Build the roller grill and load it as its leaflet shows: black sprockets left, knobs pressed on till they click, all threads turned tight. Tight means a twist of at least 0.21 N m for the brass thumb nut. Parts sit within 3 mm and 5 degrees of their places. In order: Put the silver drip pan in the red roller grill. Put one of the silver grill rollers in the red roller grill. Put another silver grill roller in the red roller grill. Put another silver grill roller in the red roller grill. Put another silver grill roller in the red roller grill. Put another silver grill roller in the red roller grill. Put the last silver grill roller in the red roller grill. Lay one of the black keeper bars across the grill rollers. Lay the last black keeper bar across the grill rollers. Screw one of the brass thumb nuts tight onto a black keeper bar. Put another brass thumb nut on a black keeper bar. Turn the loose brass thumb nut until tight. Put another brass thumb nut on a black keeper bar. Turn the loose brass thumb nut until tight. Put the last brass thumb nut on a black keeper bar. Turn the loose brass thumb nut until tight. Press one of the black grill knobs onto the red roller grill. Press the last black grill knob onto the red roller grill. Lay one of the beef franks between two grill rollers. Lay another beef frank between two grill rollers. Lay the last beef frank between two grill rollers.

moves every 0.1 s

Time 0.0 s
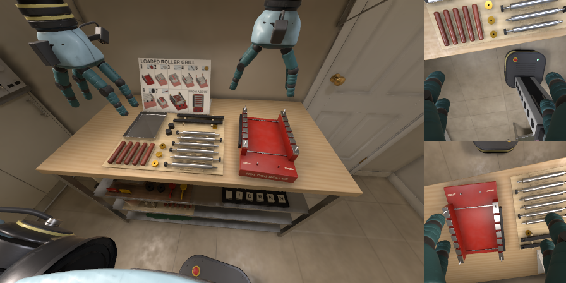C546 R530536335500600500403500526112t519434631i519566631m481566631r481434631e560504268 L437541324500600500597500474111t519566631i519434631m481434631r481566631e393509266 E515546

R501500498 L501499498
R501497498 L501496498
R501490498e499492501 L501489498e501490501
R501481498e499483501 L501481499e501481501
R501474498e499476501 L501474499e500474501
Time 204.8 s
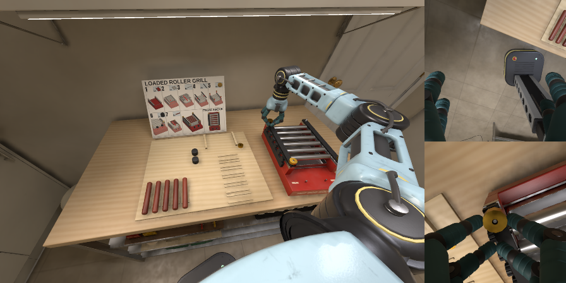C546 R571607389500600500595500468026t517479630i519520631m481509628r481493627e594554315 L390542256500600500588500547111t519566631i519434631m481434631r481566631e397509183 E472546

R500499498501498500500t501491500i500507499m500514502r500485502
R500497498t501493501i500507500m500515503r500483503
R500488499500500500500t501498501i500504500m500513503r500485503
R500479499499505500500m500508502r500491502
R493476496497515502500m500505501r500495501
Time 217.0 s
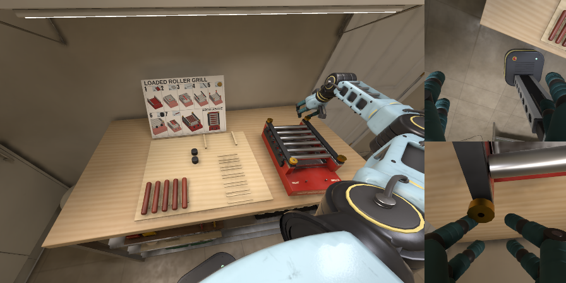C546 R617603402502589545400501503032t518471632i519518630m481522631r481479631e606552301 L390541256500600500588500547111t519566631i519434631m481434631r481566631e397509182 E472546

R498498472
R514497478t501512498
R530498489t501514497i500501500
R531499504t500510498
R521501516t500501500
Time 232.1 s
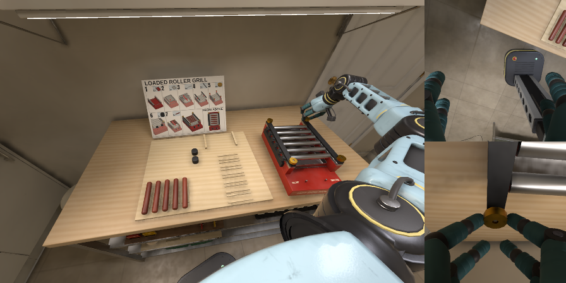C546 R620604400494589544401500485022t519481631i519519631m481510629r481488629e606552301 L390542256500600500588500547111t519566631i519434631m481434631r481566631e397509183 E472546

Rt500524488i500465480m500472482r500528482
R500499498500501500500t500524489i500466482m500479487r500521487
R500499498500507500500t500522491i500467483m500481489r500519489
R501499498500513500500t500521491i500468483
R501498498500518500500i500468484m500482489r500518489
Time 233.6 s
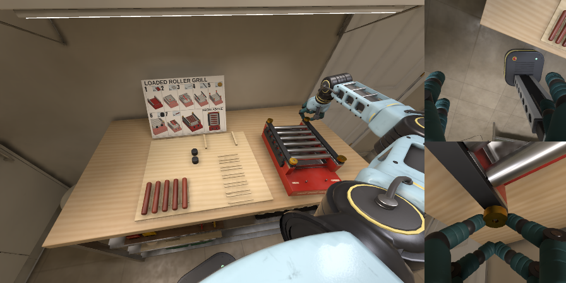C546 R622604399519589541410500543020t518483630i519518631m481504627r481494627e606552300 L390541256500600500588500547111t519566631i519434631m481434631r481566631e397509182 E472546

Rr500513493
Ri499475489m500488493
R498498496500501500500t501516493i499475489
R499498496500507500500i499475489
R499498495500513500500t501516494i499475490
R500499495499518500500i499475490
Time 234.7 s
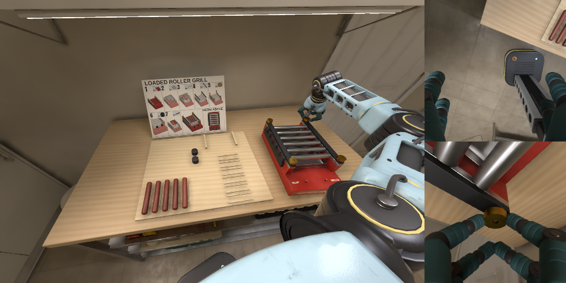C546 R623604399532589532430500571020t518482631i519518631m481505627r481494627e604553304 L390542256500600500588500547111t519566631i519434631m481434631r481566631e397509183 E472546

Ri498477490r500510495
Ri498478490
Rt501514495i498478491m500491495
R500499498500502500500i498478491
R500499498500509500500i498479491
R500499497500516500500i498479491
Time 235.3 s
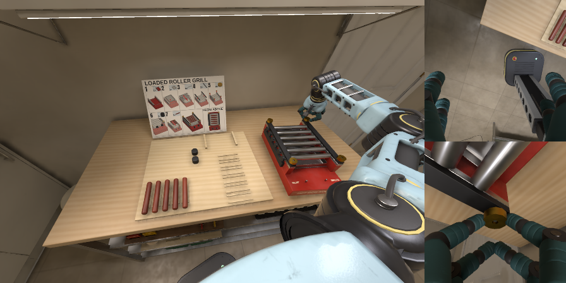C546 R623604399533590530433500574020t518482631i519518631m481505627r481493627e603553305 L390542256500600500588500547111t519566631i519434631m481434631r481566631e397509183 E472546

R501499497500521500500i498479491r500509495
R501499497500524500500i498479491
R501499497500524500500i498479492
R501499496500523500500i497479492
R501499497500517499500i497479491
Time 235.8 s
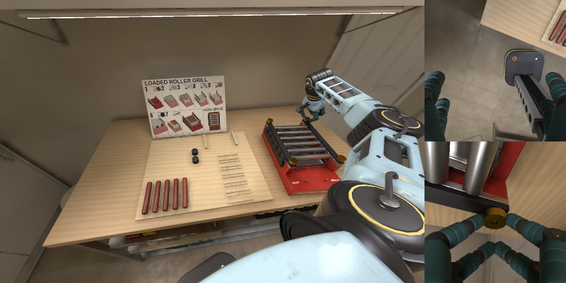C546 R624604398540590518459500591022t518481631i519519631m481505627r481493627e598555311 L390542256500600500588500547111t519566631i519434631m481434631r481566631e398509183 E472546

Ri497479492
Ri497479491m500492496r500509496
Ri497479492
Rt501513495i497479492
R499498498i497479492
Ri497479492
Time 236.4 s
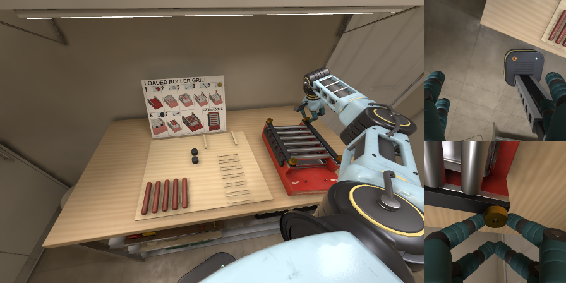C546 R625604397543589514467500595020t518482631i519519631m481505627r481493627e596555313 L390541256500600500588500547111t519566631i519434631m481434631r481566631e397509183 E472546

Ri497479492
Ri497479492
Rt501511496i497482493m500493497r500507497
Rt500505499i499492498m500497499r500503499
Rt500499500i500501500m500501500r500499500
Rt500497500i500503500m500503500r500497500
Rt500495500i500504500m500504500r500496500
R499499499
Rt500498500
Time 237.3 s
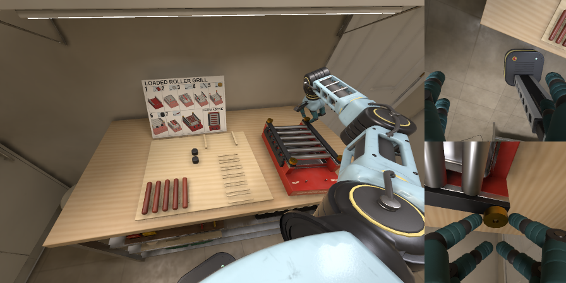C546 R625604397543589514467500594030t518477631i519523631m481509628r481489628e596555313 L390542256500600500588500547111t519566631i519434631m481434631r481566631e397509183 E472546

Rt500501500i500499500m500508502r500493502
Rt500501500m500510503r500492503
Rm500510503r500491503
Rm500507502
Rm500505501
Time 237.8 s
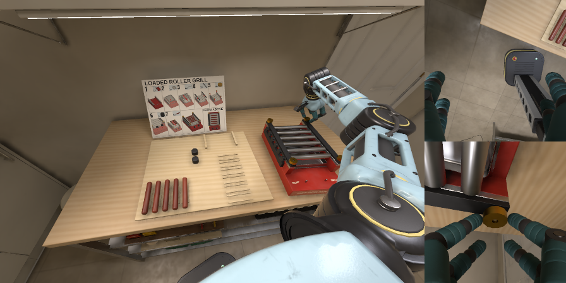C546 R625604397542589514467500594028t518478631i519522631m481519631r481480631e596555313 L390542256500600500588500547111t519566631i519434631m481434631r481566631e397509183 E472546

Rr500498500
hold
Rr500499500
hold
R499499499500491500500
R497499501500469501500
R495500502500446501500
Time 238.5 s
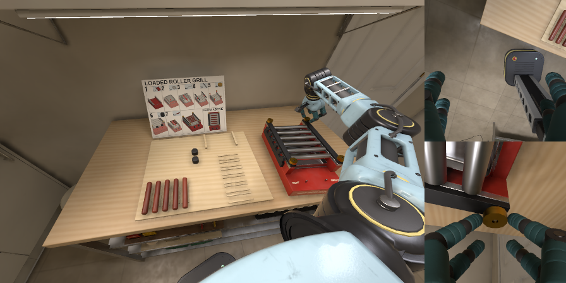C546 R624604398540589519456501590028t518478631i519522631m481522631r481479631e598555311 L390542256500600500588500547111t519566631i519434631m481434631r481566631e398509183 E472546

R494499502501433501500
R494498501501433500500
R495498501501446500500
R496498501501462500500
R497499501501480501500
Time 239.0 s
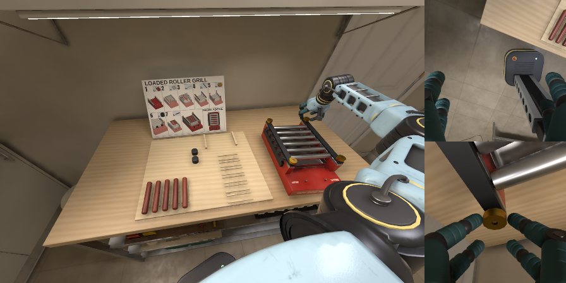C546 R621605400512590543404501526028t518478631i519522631m481522631r481478631e607552300 L390541256500600500588500547111t519566631i519434631m481434631r481566631e397509183 E472546

hold
R500498498
R500498498500499500500
hold
hold
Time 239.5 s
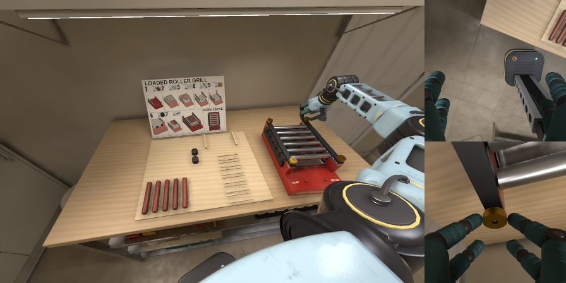C546 R621604400508589544402500519028t518478631i519522631m481522631r481478631e607552300 L390542256500600500588500547111t519566631i519434631m481434631r481566631e397509183 E472546

hold
Rt500506500i500494500m500495500r500505500
R500499498
Rt500503500r500505500
Rt500502499i500498499r500502500
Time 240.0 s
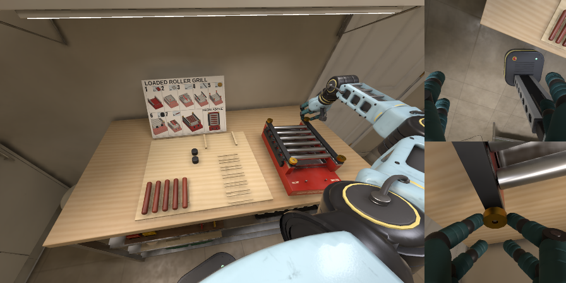C546 R621604400508589544402500519024t518480632i519520632m481517631r481483631e607552300 L390542256500600500588500547111t519566631i519434631m481434631r481566631e397509183 E472546

Rt500510496i500486495m500490496r500511496
Rt500518492i500474488m500478490r500522490
R500499498500503500500t500523490i500468483m500472485r500527485
R500499498500510500500t501521491i500469484m500481489r500519489
R501498498500518500500i500470485m500485492r500514492
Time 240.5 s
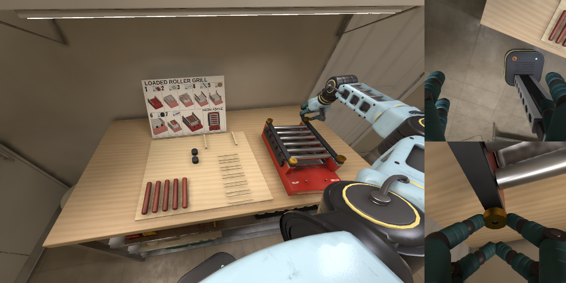C546 R621605400511589543403500525020t518482631i519518631m481505626r481495626e607552300 L390541256500600500588500547111t519566631i519434631m481434631r481566631e397509183 E472546

R501498498500522500500t501519492i500471486m500487493r500513493
R501498498500521500500
R500498497500514500500i500472487m500488493r500512493
R499498496t501518493i500474488m500488494r500512494
R498498496500503500500m500489494r500511494
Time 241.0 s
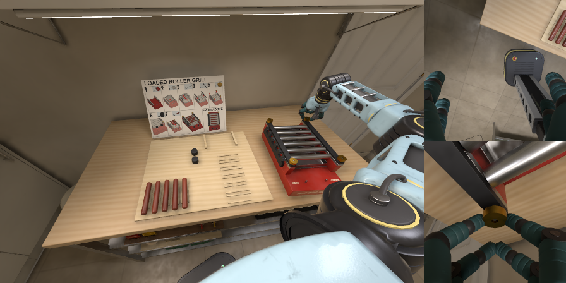C546 R622605400520589540411500545019t518482631i519517631m481506627r481495627e606552300 L390541256500600500588500547111t519566631i519434631m481434631r481566631e397509182 E472546

Ri500475489m500489495
R498498496t501517494i500476489m500490495r500510495
hold
R498498496500503500500i500477490r500509495
R499498495500509500500t501516494m500491496r500509496
R499498495500516500500t501515494i500478491m500492496r500508496
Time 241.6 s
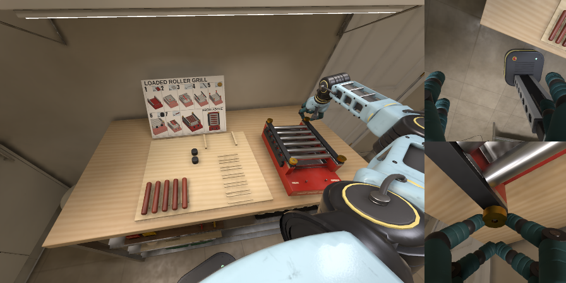C546 R622604400522589540412500548020t518482631i519517631m481506627r481494627e606552301 L390541256500600500588500547111t519566631i519434631m481434631r481566631e397509182 E472546

R500499495499520500500i500479491m500493496r500507496
R499498495499521500500i500480492m500493497r500507497
R499498495500522500500t502514495m500494497r500506497
R498498494500519500500i499481492
R498498495500513500500
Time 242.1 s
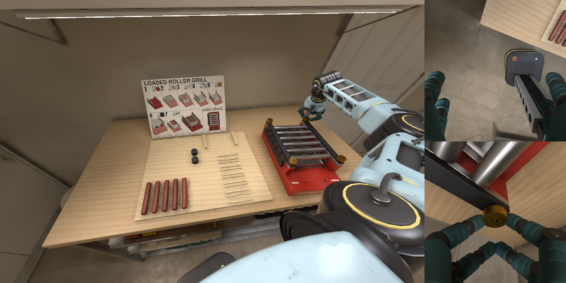C546 R623605399532589532430500571020t517482631i519518631m481506627r481494627e603553304 L390541256500600500588500547111t519566631i519434631m481434631r481566631e397509182 E472546

Ri499481492
Ri499481493m500495498
Ri499481493r500505498
Rt500514495i499481493
R499499498500500500500
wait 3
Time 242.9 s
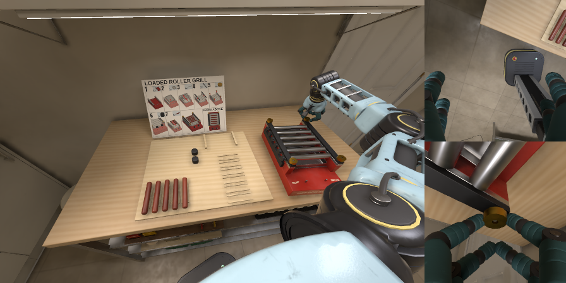C546 R624605399534589530433500575022t518481632i519519631m481507627r481493627e603554306 L390542256500600500588500547111t519566631i519434631m481434631r481566631e397509183 E472546

Rt501509497i499486495m500496498r500504498
Rt500503499i500496499m500499499r500501499
Rt500499500i500501500m500501500r500499500
Rt500497500i500503500m500503500r500497500
Rt500495500i500505500m500505501r500495501
hold
Rt500499500i500501500m500507501r500493501
R500498499m500508502r500492502
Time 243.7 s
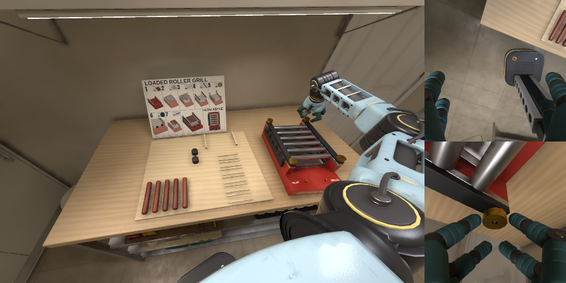C546 R624605399534589530434500575031t518477632i519523631m481513628r481487628e603554306 L390542256500600500588500547111t519566631i519434631m481434631r481566631e397509183 E472546

Rm500508502r500492502
Rt501501499m500507502r500493502
hold
Rm500503501r500497501
Rr500498501
hold
R499499499500496500500
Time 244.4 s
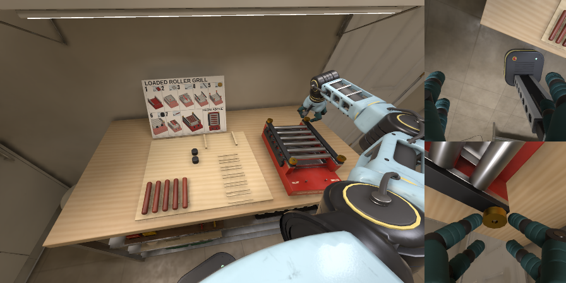C546 R624604399534589530434500575029t519478631i519523631m481521631r481479631e603554306 L390542256500600500588500547111t519566631i519434631m481434631r481566631e397509183 E472546

R498499499500482500500
R497500500500466500500
R497499500500455500500
R497499500501454501500
R497498500501465501500
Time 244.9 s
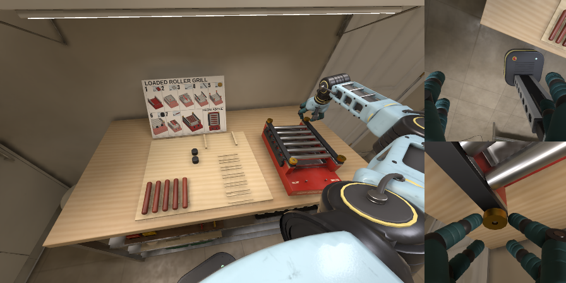C546 R622605400517590541407501538029t519478631i519522631m481521631r481478631e606552301 L390541256500600500588500547111t519566631i519434631m481434631r481566631e397509183 E472546

R498498500501478500500
R499498499500490500500
R499499498500496500500
R499499498
hold
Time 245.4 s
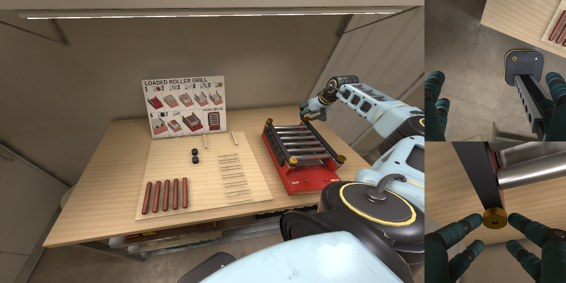C546 R621605400508589544402500519029t519478631i519522631m481521631r481478631e607552299 L390542256500600500588500547111t519566631i519434631m481434631r481566631e397509183 E472546

hold
Rt500504501i500494500m500496501r500505500
hold
Rt500504500m500495500r500505500
Rt500502499i500497499m500498499r500502499
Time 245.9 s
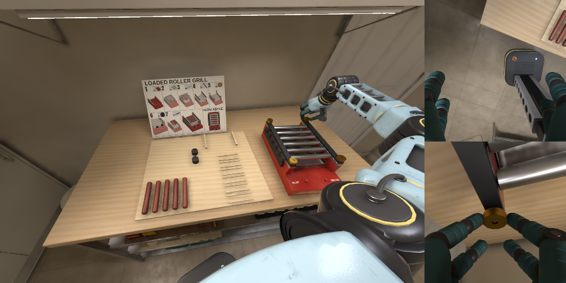C546 R621604400508589544402500519024t519480632i519520632m481518631r481483631e607552299 L390542256500600500588500547111t519566631i519434631m481434631r481566631e397509183 E472546

Rt500511496i500483493m500485494r500515494
Rt500519492i500471486m500474487r500526487
R500499498500502500500t500523490i500466482m500471484r500529484
R500498498500509500500t500521490i500468483m500481489r500519489
R501498498500516500500t500521491r500517490
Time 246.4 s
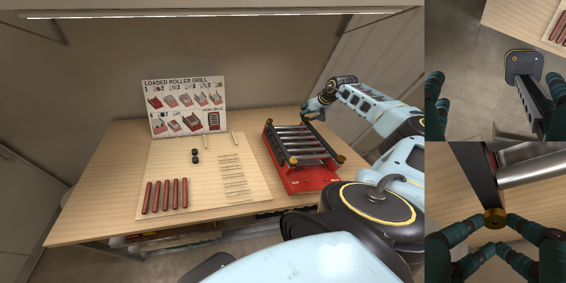C546 R621605400511589544403500524020t518482631i519518631m481505627r481495626e607552299 L390541256500600500588500547111t519566631i519434631m481434631r481566631e397509183 E472546

R501498498500522500500i500469484m500484491r500516491
R501498498500522500500t500520492i500470485r500515492
R501498498500516500500t501520492m500485492
R500498497i500471486r500514492
Rt501518492i500473487m500486493r500513493
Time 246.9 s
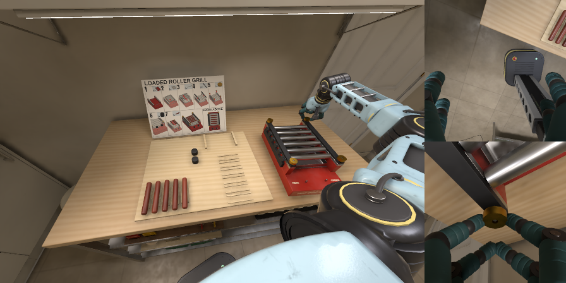C546 R622605400520589540411500545020t518482631i519518631m481506627r481495627e606552300 L390541256500600500588500547111t519566631i519434631m481434631r481566631e397509182 E472546

Rt501517493i500474488m500487493
Rm500488494r500512494
R498498496500502500500t501516493i499475489m500489494r500511494
R499498496500508500500i499475489
R499498496500515500500t501516494r500510495
R500498495500519500500i499476490
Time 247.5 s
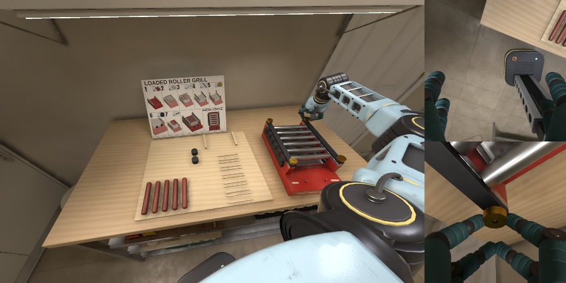C546 R623605399525589538416500555020t518482631i519517631m481506627r481495627e605552301 L390541256500600500588500547111t519566631i519434631m481434631r481566631e397509182 E472546

R499498495500521500500
R499498494499522500500
R499498494499522500500i499477490m500490495
R499498495499522500500i499478490r500509495
R500498496500520500500t501515494i498477490m500491495
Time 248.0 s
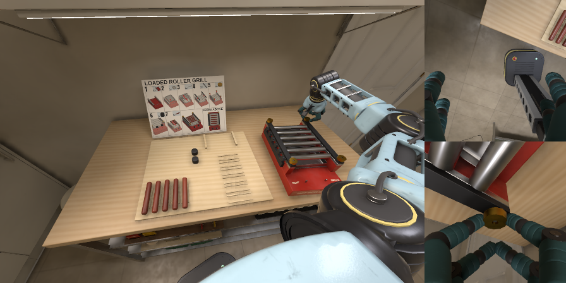C546 R624605398535589528437500578020t518482631i519518631m481506627r481494627e603554305 L390542256500600500588500547111t519566631i519434631m481434631r481566631e397509183 E472546

R500499497500514500500i498478491m500491496r500509496
Ri498478491m500492496r500508496
Ri498478491
Rt501514494i498478491
Ri498478491
Ri498479491
Ri498478491m500491496
Rt501516494i498477490m500490495r500510495
R500499497i498476490
Ri498476490
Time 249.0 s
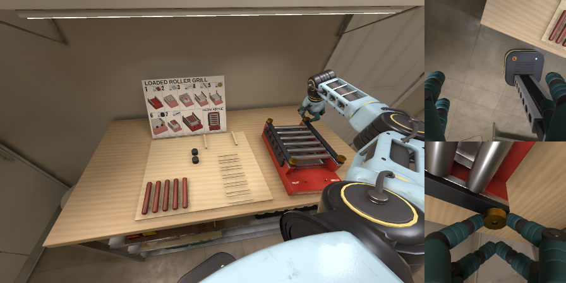C546 R624605398537589525444500583020t518482631i519518631m481506627r481494627e601555307 L390542256500600500588500547111t519566631i519434631m481434631r481566631e397509183 E472546

Ri498476490
Ri498476490
Ri497476490
Ri497477490
R500499498500505500500i497477490
R501499497500512500500i497477490
R501499497500518500500i497477490
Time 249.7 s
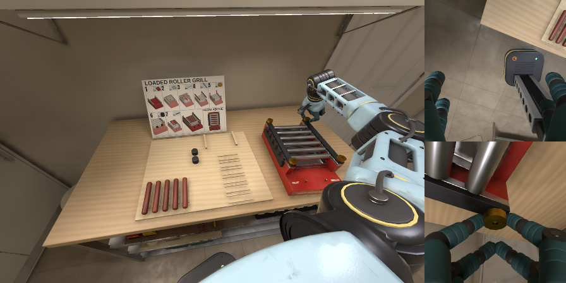C546 R624605398539589523450500587021t518482631i519518631m481506627r481494627e601555308 L390542256500600500588500547111t519566631i519434631m481434631r481566631e397509183 E472546

R501499496500521500500i497477490r500509495
R501499497500517499500i497476490
R501499497500511499500i497476490r500510495
Ri497475490
Rt501514494i497475489
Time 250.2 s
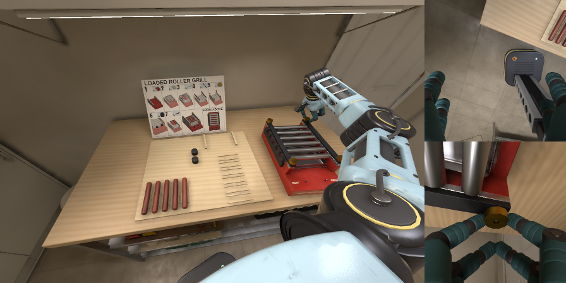C546 R625605397543589515467500594020t518483631i519519631m481506627r481494627e596556312 L390541256500600500588500547111t519566631i519434631m481434631r481566631e397509183 E472546

Ri496476490r500509495
R499498498t501513495i496476490m500491495r500509496
Ri496476490
Ri496476489
Ri496476489
Ri496476489
R499498498i496476490
Ri496476490
Ri496476490
Rr500508495
Rt500508497i500484494m500495497r500505497
Rt500502499i500496499m500500499r500500499
Rt500498500i500502500m500503500r500497500
Rt500497500i500503500m500505501r500495501
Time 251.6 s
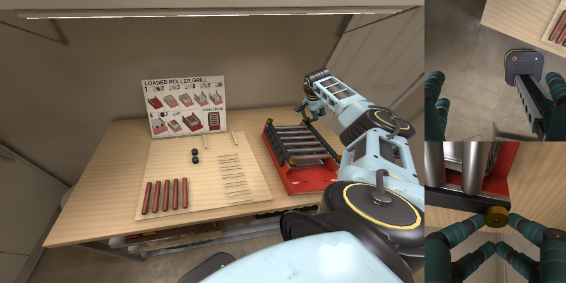C546 R625605397543589515467500594023t518482631i519521632m481507627r481493627e596556312 L390541256500600500588500547111t519566631i519434631m481434631r481566631e397509183 E472546

Rt500496500i500503500m500505501r500495501
hold
Rt500499500m500502500r500498500
Rm500504501r500495501
Ri500499500m500507502r500493502
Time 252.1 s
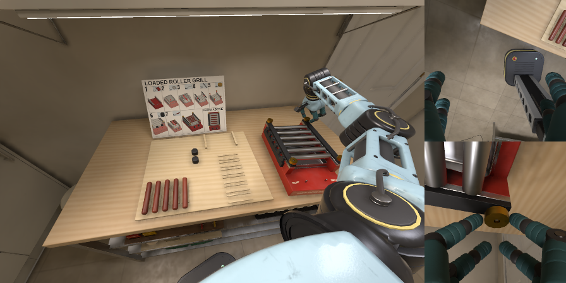C546 R625604397543589515467500594029t518479631i519524632m481513628r481487628e596556312 L390542256500600500588500547111t519566631i519434631m481434631r481566631e397509183 E472546

Rm500508502r500492502
Rt500499500m500507502r500493502
hold
Rm500503501r500497501
hold
R499499499500493500500
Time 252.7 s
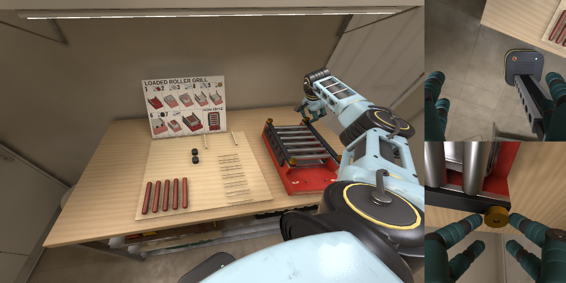C546 R625604397543589515467500594029t518478631i519523632m481521631r481479631e596556312 L390542256500600500588500547111t519566631i519434631m481434631r481566631e397509183 E472546

R497499501500471500500
R495499502500449500500
R494499502500433500500
R494498501501433501500
R495497501501444501500
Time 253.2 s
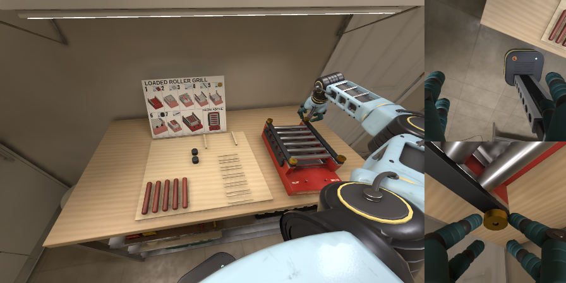C546 R622605399524589538415501552029t518478631i519523632m481522631r481478631e606553302 L390541256500600500588500547111t519566631i519434631m481434631r481566631e397509183 E472546

R497497501501461501500
R498498501501478500500
hold
hold
hold
